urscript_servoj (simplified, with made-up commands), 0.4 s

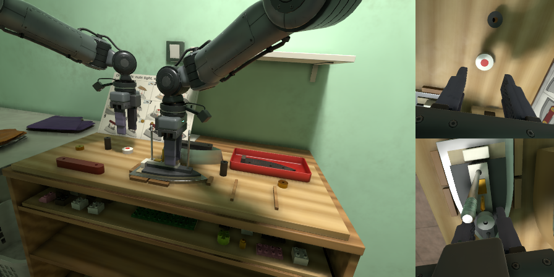R joints 11 6 -52 70 -35 -69 -10, 317 -2 73, 1 0 -100, 100 7 1, 35. L joints 5 10 -11 75 -43 -74 -37, 414 207 105, 0 0 -100, 100 2 0, 52. Torso joints 730. Base. Camera -204 -221 321, 92 22 -31, 25 -97 7
right: servoj([0.1909, 0.1101, -0.8996, 1.2289, -0.6130, -1.1999, -0.1738])
right: rq_move(160)
left: servoj([0.0847, 0.1748, -0.1950, 1.3164, -0.7493, -1.2957, -0.6408])
left: rq_move(115)
set_torso([0.730])
set_base([0.000, 0.000, 0.0000])

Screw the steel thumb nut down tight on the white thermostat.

right: servoj([0.3437, 0.1494, -1.0990, 1.1872, -0.8427, -1.0671, -0.5369])
right: rq_move(255)
left: servoj([0.0834, 0.1745, -0.1945, 1.3173, -0.7500, -1.2962, -0.6405])
set_base([0.000, 0.000, -0.0001])
